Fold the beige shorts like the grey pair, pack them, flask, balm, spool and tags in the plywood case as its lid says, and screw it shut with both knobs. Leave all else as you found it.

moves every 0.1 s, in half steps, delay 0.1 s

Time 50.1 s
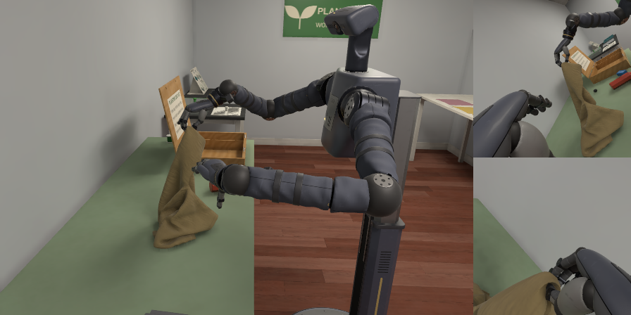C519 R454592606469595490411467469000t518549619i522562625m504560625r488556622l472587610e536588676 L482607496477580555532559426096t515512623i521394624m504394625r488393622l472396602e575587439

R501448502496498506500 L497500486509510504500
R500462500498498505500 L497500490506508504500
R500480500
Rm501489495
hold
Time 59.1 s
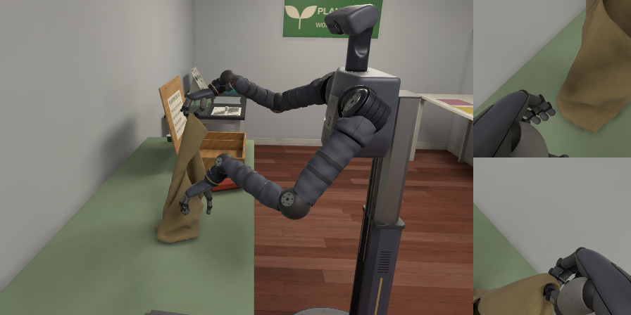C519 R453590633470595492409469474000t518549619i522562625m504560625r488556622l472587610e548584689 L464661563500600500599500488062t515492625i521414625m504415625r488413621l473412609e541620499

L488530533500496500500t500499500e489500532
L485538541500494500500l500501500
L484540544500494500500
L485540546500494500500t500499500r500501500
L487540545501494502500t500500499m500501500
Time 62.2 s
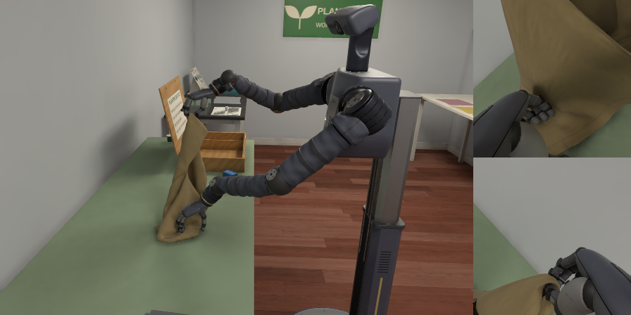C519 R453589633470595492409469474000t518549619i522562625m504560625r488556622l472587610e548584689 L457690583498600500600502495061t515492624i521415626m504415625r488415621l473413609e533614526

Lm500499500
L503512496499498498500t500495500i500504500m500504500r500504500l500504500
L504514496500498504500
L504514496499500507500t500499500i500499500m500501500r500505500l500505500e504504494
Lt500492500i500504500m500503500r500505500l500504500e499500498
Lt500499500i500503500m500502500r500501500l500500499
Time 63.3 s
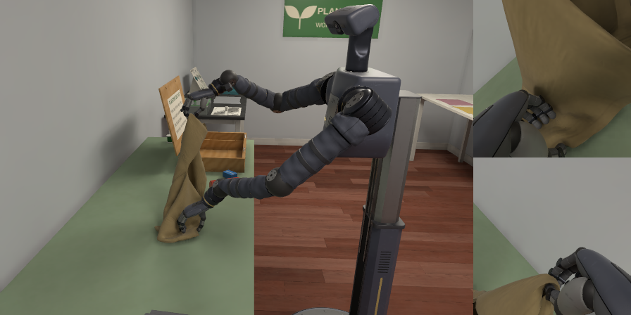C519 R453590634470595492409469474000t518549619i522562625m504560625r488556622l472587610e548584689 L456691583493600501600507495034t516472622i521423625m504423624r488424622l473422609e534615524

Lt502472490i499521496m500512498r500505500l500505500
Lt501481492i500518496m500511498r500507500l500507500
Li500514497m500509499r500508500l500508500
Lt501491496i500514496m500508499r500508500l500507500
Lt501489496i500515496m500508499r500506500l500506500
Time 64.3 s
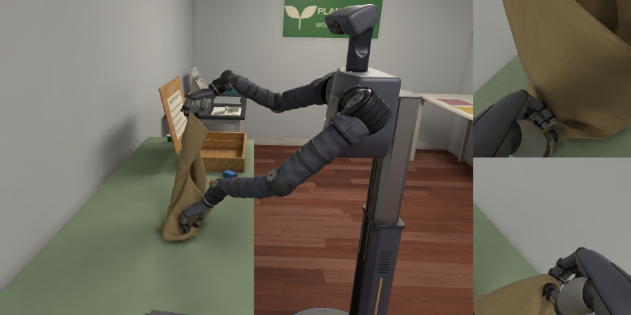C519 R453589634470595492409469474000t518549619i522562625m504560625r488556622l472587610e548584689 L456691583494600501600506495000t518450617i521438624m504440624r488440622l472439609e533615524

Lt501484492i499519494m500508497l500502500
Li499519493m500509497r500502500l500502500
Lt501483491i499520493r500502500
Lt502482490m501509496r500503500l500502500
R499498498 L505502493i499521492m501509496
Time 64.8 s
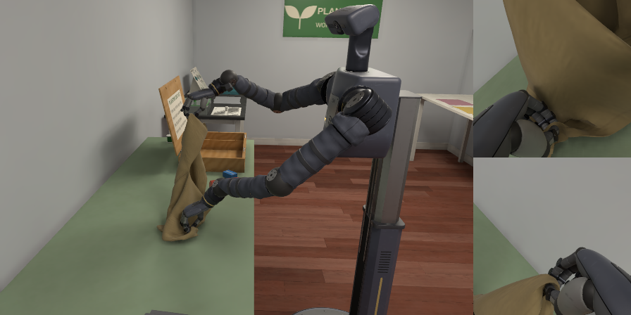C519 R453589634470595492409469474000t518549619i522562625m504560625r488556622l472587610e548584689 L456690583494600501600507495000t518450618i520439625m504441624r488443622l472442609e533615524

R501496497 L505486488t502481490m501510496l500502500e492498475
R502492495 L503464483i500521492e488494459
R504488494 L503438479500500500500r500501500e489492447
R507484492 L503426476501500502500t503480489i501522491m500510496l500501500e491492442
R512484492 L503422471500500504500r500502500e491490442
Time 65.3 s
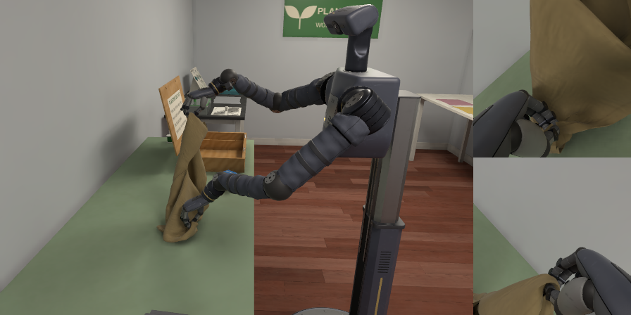C519 R453587632470595492409469474000t518549619i522562625m504560625r488556622l472587610e547583688 L457679579494600501600506496000t519450619i522439626m505444624r488445622l472444609e531613513

R511484490500502500500 L504426469500502504500l500501500
R510482488 L505428466500504504500t500479488i496522491m500507497l500501500
R511480486498502501500 L505430462499506503500r500501500
R512480483 L507430461500506504500i497523491
R512480485 L507430461500506504500m501506497l500501500e496478444
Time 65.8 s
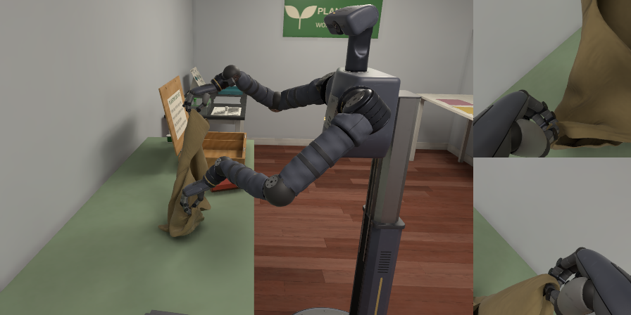C519 R456583629469595492408468476000t518549619i522562625m504560625r488556622l472587610e546582688 L458660570489599501599511492000t518449619i521438626m504446624r488447622l472445609e530610497

R512480485501500502500 L505430462500506504500m501507497e495474446
R512478485499502503500 L505430462500504504500t500480488r500501500e497474450
R512480485 L506432463502504504500l501501500e500474451
R512478485 L506430463502506504500
R512480485 L507430461500506504500
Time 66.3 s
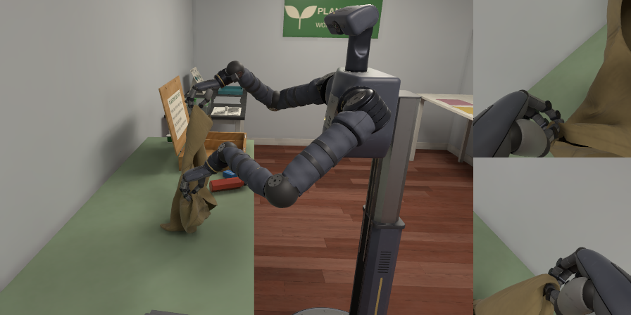C519 R459578625468594492408467477000t518549619i522562625m504560625r488556622l472587610e543581686 L460641559485599502598515487000t519448619i529441626m504447624r488448622l473446609e530603483

R512480485499502503500 L505430462500504504500
R511480486 L505430462500504504500r500501500
R511478486 L505432462500506504500
R512480485 L505430462500506504500m501507496
R515480486 L510430462500504504500e506464459
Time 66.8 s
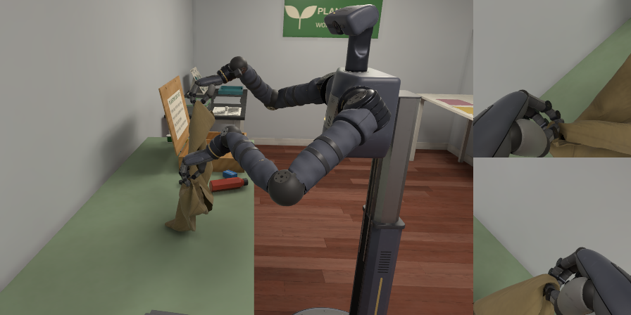C519 R462573621467594492409466478000t518549619i522562625m504560625r488556622l472587610e541579685 L461622549480598503596520482000t519448619i529441626m504447624r488449622l473446609e531596472

R516480487501502502500 L512430462503502505500e507462461
R516478487 L513430464503502505500
R518480487 L514428466500502504500
R518480487498500501500 L514430466500502504500
R516480487 L513430464501502506500
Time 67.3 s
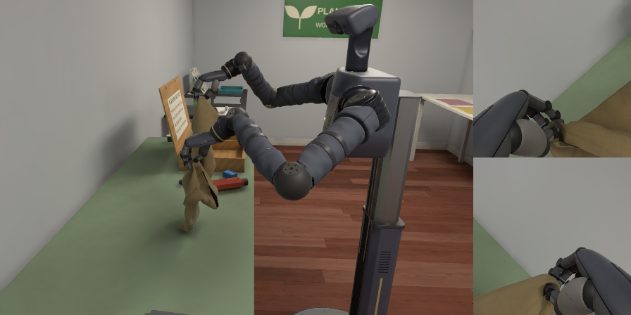C519 R466568617466594492409465479000t518549619i522562625m504560625r488556622l472587610e539577684 L464603539475597505595525481000t519448619i529441626m505447624r488449622l473446609e533587462

R516478487 L513430464501502506500
R518480487501500502500 L513428464502502504500
R518480487 L513430464502502504500
R519480488 L513430464501502506500
R516478487498502501500 L513430464501502506500e518462469
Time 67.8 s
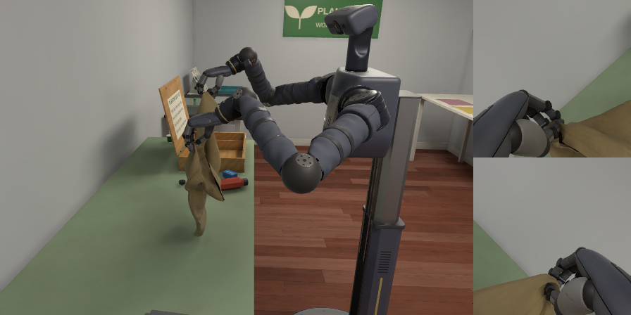C519 R470562614465593492409464478000t518549619i522562625m504560625r488556622l472587610e536575682 L467584530471595507593530479000t519448619i529441626m505447624r488449622l473446609e537578455

R516480487e492486497 L513428464500502504500
R516480487499500503500 L513428464502502504500
R517480489 L514428466503502505500
R518480487 L516430465501502506500
R518480487 L515430463500502504500
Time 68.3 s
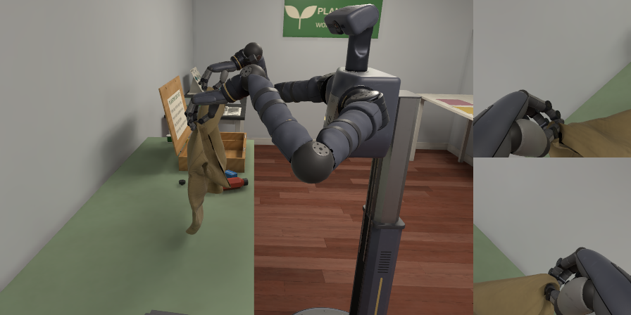C519 R474557611464593492409463479000t518549619i522562625m504560625r488556622l472587610e534571680 L470565520466594508591535478000t519448619i529441626m505447624r488449622l473446609e541569448

R514484488 L511440468500502504500
R512486492 L508452476502502504500
R507490496 L504470487
L502488495
hold
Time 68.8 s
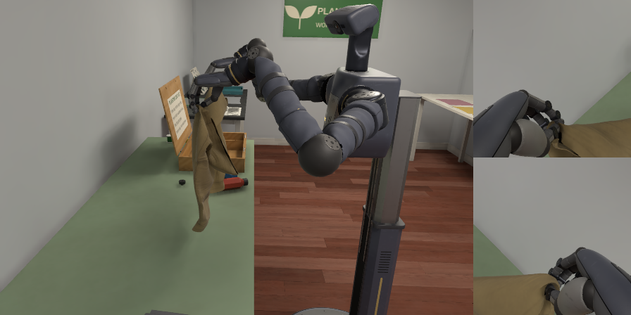C519 R477554609464593492409463479000t518549619i522562625m504560625r488556622l472587610e532569679 L472555515464593510590537477000t519448619i529441626m505447624r488449622l473446609e544565446

hold
hold
hold
hold
hold
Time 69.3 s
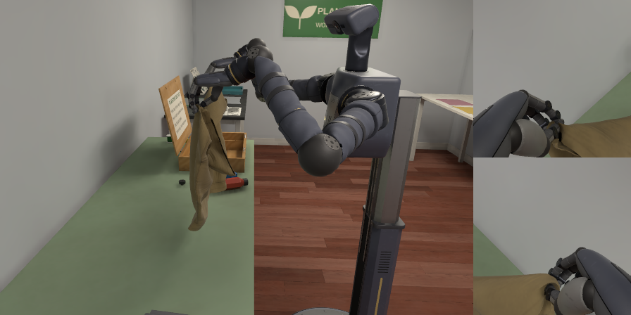C519 R477555609464593492409463479000t518549619i522562625m504560625r488556622l472587610e532569679 L472555515464593510590537477000t519448619i529441626m505447624r488449622l473446609e544565446

hold
hold
hold
R502498499
hold
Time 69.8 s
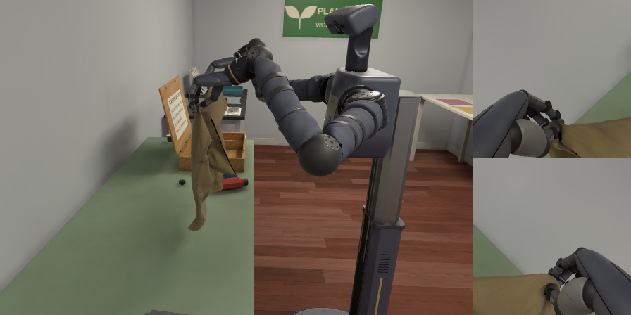C519 R477555609464593492409463479000t518549619i522562625m504560625r488556622l472587610e532569679 L472555515464593509590537477000t519448619i529441626m505447624r488449622l473446609e544565446

hold
hold
hold
R502500499499502503500
hold
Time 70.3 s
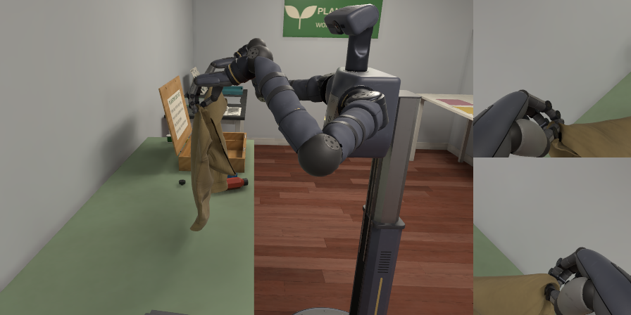C519 R477555609463593492410462480000t518549619i522562625m504560625r488556622l472587610e532569679 L472555515464593509590537477000t519448619i529441626m505447624r488449622l473446609e544565446

R501498502500500500500
R501498502
hold
hold
hold
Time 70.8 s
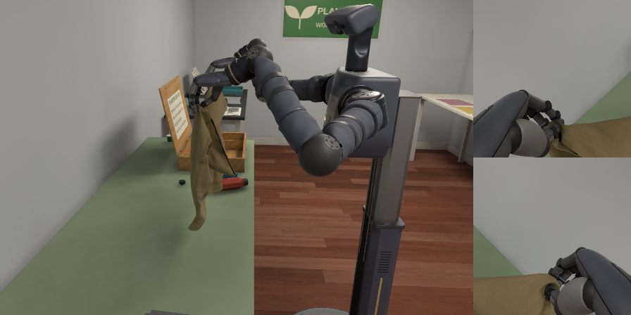C519 R477555609463593492410463480000t518549619i522562625m504560625r488556622l472587610e532569679 L472555515464593509590537477000t519448619i529441626m505447624r488449622l473446609e544565446

hold
hold
hold
hold
hold
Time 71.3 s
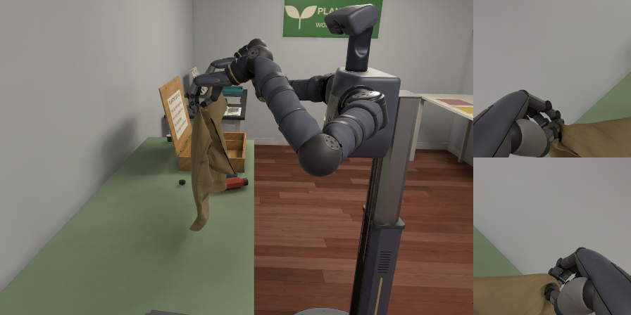C519 R477555609463593492410463480000t518549619i522562625m504560625r488556622l472587610e532569679 L472555515464593510590537477000t519448619i529441626m505447624r488449622l473446609e544565446

hold
hold
hold
hold
hold
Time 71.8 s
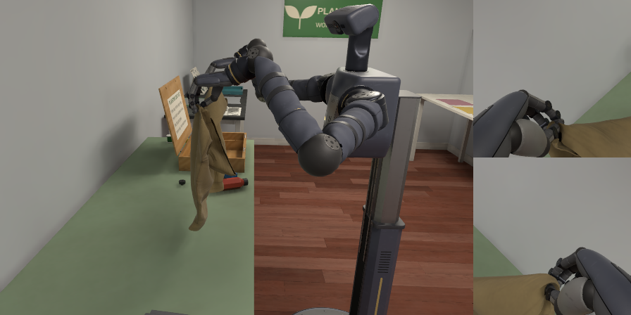C519 R477555609463593492410463480000t518549619i522562625m504560625r488556622l472587610e532569679 L472555515464593509590537477000t519448619i529441626m505447624r488449622l473446609e544565446

hold
hold
hold
hold
hold
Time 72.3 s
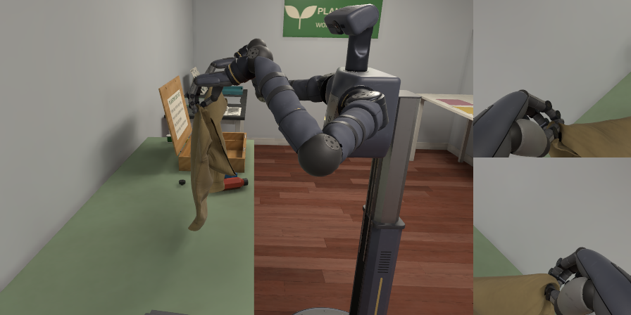C519 R477555609463593492410463480000t518549619i522562625m504560625r488556622l472587610e532569679 L472555515464593509590537477000t519448619i529441626m505447624r488449622l473446609e544565446

hold
hold
hold
hold
hold
Re497500499 Le498502501
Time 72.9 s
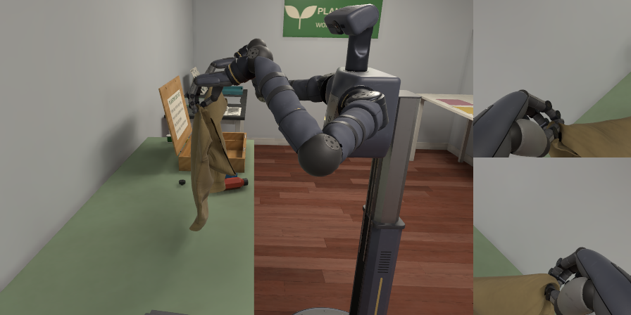C519 R477555609463593492410463480000t518549619i522562625m504560625r488556622l472587610e532569679 L472555515464593509590537477000t519448619i529441626m505447624r488449622l473446609e544565446

R500496500e494502496 L502498499e495506503
Re493504495 Le491510505
Re492506493 L500496500e488512508
Re492508493 Le487514509
Re489510492 Le487516509
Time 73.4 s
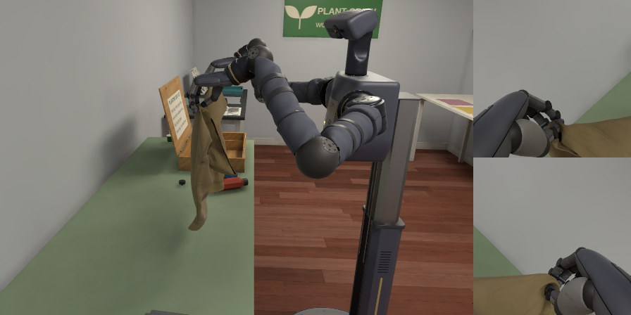C519 R476554609464593492409463480000t518549619i522562625m504560625r488556622l472587610e530571678 L472555515464593510590537477000t519448619i529441626m505447624r488449622l473446609e541568447

Re488512490 Le485518510
Re487512488 Le483518511
Re489512488 Le483518511
Re489512488 Le482520513
Re489512488 Le482520513
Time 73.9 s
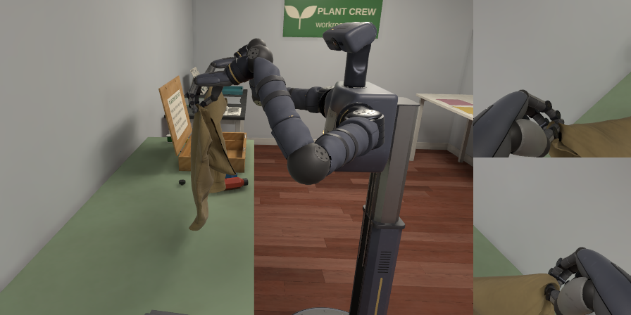C519 R476554609464593492409463480000t518549619i522562625m504560625r488556622l472587610e527574675 L472555515464593509590537477000t519448619i529441626m505447624r488449622l473446609e537573450

R503498501e491512487 Le483520515
Re492510488 Le487514513
Re495510489 Le487516513
Re494512487 Le485518514
Re494510487 Le487516513
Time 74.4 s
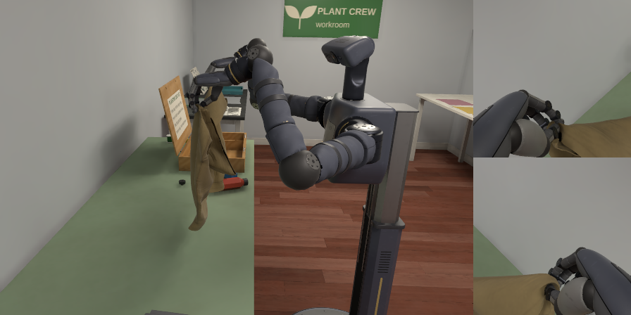C519 R477554609464593492409463480000t518549619i522562625m504560625r488556622l472587610e525578672 L472555515464593509590537477000t519448619i529441626m505447624r488449622l473446609e533578454

Re495508489 Le490512512
Re497508490 Le492512511
R503500501e496510488 L503500501e491514513
Re496512488 Le491514513
R500498500e497508490 Le492510511
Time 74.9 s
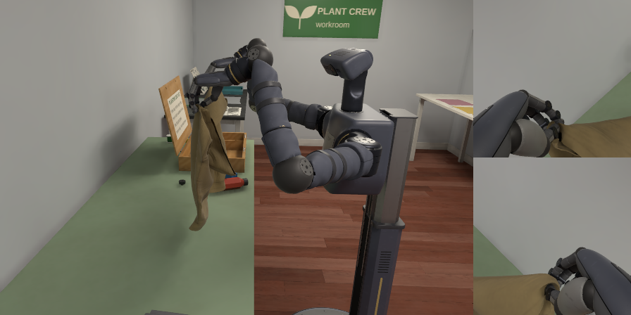C519 R477554609464593492409463480000t518549619i522562625m504560625r488556622l472587610e524580668 L472555515464593510590537477000t519448619i529441626m505447624r488449622l473446609e530581457

R500500500e499506494 L500500500e496508509
Le496506506
hold
hold
hold
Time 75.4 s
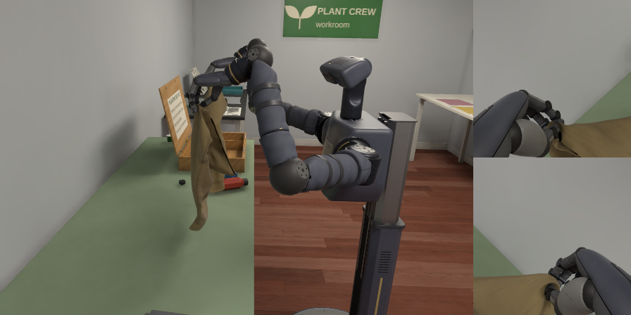C519 R477554609463593492409463480000t518549619i522562625m504560625r488556622l472587610e524581667 L472555515464593509590537477000t519448619i529441626m505447624r488449622l473446609e529583459

hold
R515506495e506496508 L515506495
R530512489499502498500e513490518 L532512488
R543516483501504497500e517482521 L546516484499498498500
R548518480501506497500e518474518 L551518481498496496500
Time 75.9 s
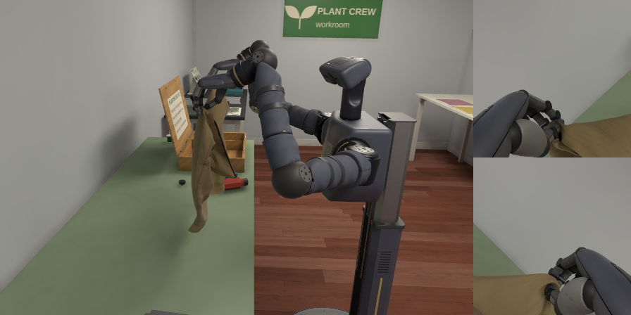C519 R482557606464593493409464481000t518549619i522562625m504560625r488556622l472587610e526579670 L477557513464593509590537478000t519448619i529441626m505447624r488449622l473446609e532584456

R548522480501506497500e518476518 L549524482
R546528484500504496500e518480518 L546528484498498496500
R536536486500504496500e516488519 L536536486
R524542490500502496500e517494521 L526542489500498496500
R510550493500500496500e518500522 L511550495499498494500
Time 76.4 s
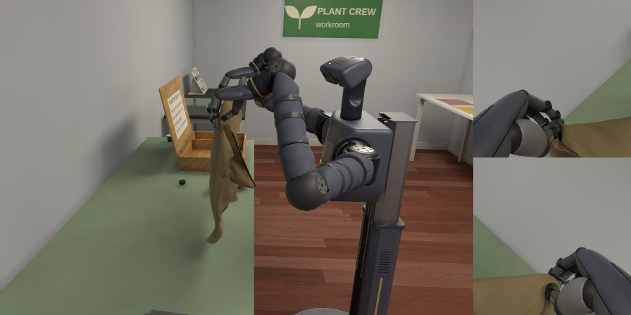C519 R492566602467594495407466485000t518549619i522562625m504560625r488556622l472587610e531575675 L488566508467594507592534479000t519448619i529441626m505447624r488449622l473446609e540589448

R496552497500500496500e516508523 L496554497499500494500
R482554500501500493500e508516516 L482554500499500494500
R471554501e501526511 L471552501
R464550500500500496500 L464550500498500496500
R461548502500500496500 L460550500497500495500
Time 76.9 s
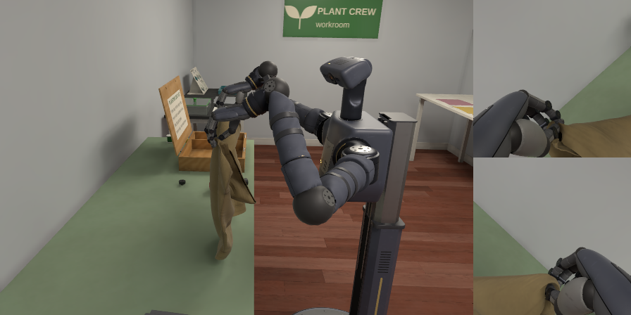C519 R487580602471596495406471484000t518549619i522562625m504560625r488556622l472587610e532580679 L483580508471596506593529479000t519448619i529441626m505447624r488449622l473446609e543596446

R458548501500500496500 L458546501
R456546502500500496500 L456546502500500496500
R454544503501500497500 L454544503500500496500
R453544501501500497500 L453544501498500496500
R453544501501500497500 L453544501498500496500
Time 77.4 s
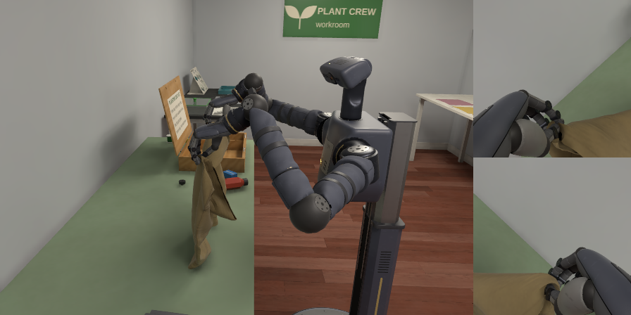C519 R475593602475597496404475484000t518549619i522562625m504560625r488556622l472587610e531588679 L471593509476597505595525479000t519448619i529441626m505447624r488449622l473446609e540602448

R454542503501500497500 L453542501
R454542503501500497500 L453542501501500497500
R453542501500500496500 L453542501
R453542501 L453544501498500496500
R453542501501500497500 L452544502498500496500
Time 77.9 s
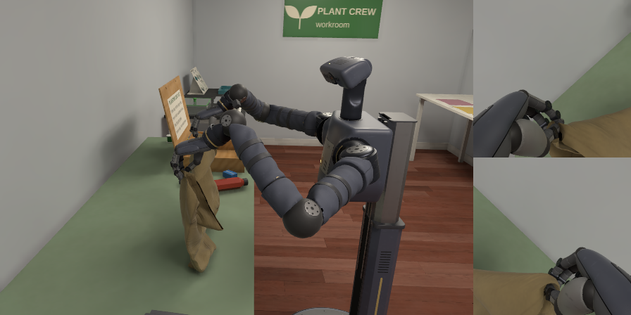C519 R463604603479598496404479484000t518549619i522562625m504560625r488556622l472587610e528594677 L458605509479598504595521478000t519448619i529441626m505447624r488449622l473446609e537607451

R453544501501500497500 L453542504
R454542503501500497500 L454542503499500498500e487508513
R456540502501500497500 L456540502498500496500e487506513
R459536503499500498500 L460536500e484508517
R463534503499502498500 L464532500499500498500e485514519
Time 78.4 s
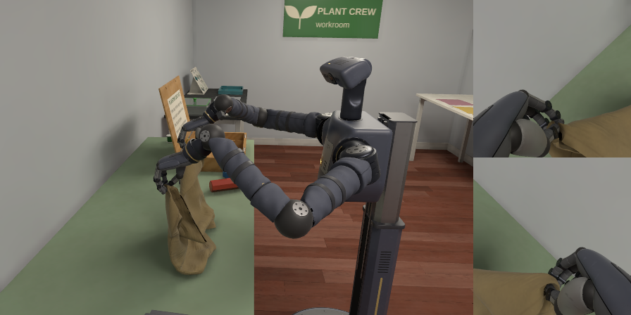C519 R450616604482598497403482484000t518549619i522562625m504560625r488556622l472587610e526599673 L446616509482598503596518478000t519448619i529441626m505447624r488449622l473446609e533610456

R471526501 L471526501e488510515
R484514499500500500500t502519490 L485514501
L496502500
hold
Rm501488495
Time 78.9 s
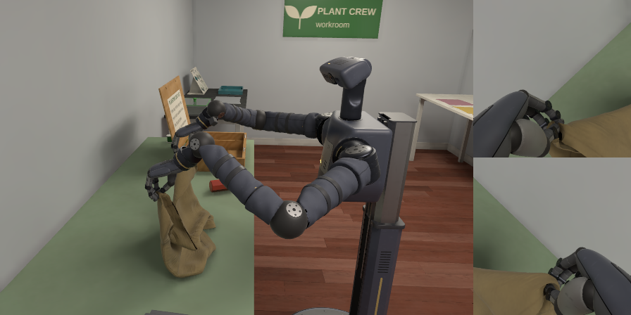C519 R446620604483598497403483484000t518549619i522562625m504560625r488556622l472587610e525601671 L442620510483598503596518478000t519448619i529441626m505447624r488449622l473446609e531612458

hold
Ri498481492
hold
R500500500
Rt502519489
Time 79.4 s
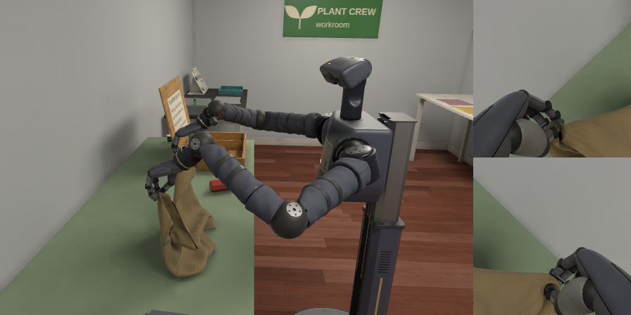C519 R446620604483598497403482484000t517549619i520563625m504560626r488556622l472587610e525601671 L442620510482598503596518478000t519448619i529441626m505447624r488449622l473446609e531612458

hold
hold
hold
hold
hold
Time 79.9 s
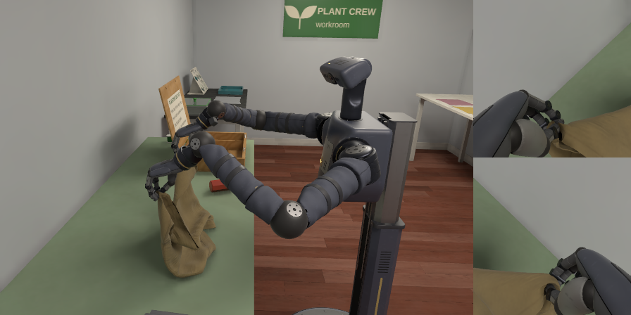C519 R446620604483598497403483484000t517549619i520563625m504560626r488556622l472587610e525601671 L442620510482598503596518478000t519448619i529441626m505447624r488449622l473446609e531612458

hold
R503498501 L503500501
R504498500 L504500500 B502500500
R507498501 L508500498 B503500500
R510500502 L509498500 B505500500
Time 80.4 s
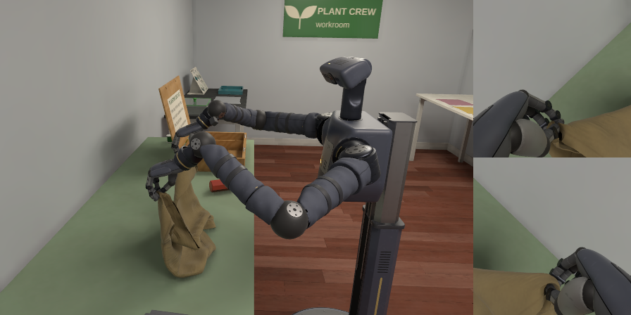C519 R446620604483598497403482484000t517549619i520563625m504560626r488556622l472587610e524601672 L442620510482598503596518478000t519448619i529441626m505447624r488449622l473446609e531612458

R512500501 L512500501 B506500500
R516498501 L516500501 B508500500
R518500500 L518500500 B509500500
R520498499 L521498498 B511500500
R524498499 L524498499 B512500500
